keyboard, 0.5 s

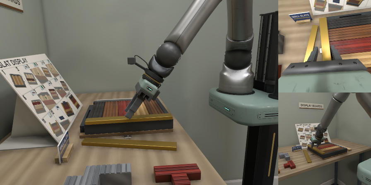R -39 220 645, -58 81 -5, -7 1 100, 44. Base. Camera 1150, -1 23 97, 100 3 0

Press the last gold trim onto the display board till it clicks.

> a1 f6 s72 e11 l1 z3
